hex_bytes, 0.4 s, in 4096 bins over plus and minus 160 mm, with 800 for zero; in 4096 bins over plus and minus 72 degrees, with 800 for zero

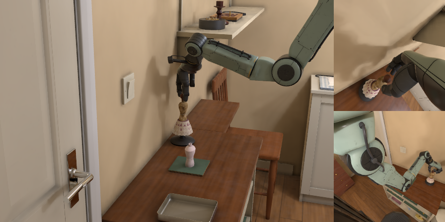R 75 503 1708, 0 100 0, -15 0 99, 46, tips 20 24 149, 31 89 150, 8 89 150, -13 48 80. Camera 713, 0 32 95, 100 -1 0

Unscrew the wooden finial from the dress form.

81C7DB7F6800800800D9B8018AD80080073E7FF80073E807800800800
